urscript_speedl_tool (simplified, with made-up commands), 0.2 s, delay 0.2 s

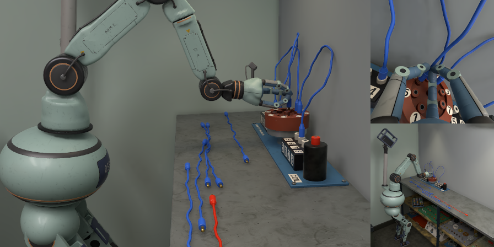R 318 270 1345, 99 14 5, 5 -4 -100, 1, tips 0 -14 146, 3 3 147, -6 4 142. Base. Camera 432, -1 25 97, 100 5 0

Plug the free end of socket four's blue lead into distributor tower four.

speedl(in_tool([0.000, 0.000, 0.000, 0.00, 0.00, 0.00]), a=5)
rq_move(198)
set_thumb([0.000, 0.038, -0.033])
set_index([-0.038, -0.025, -0.065])
set_middle([0.043, -0.023, -0.051])
set_base([0.000, 0.000, 0.00])
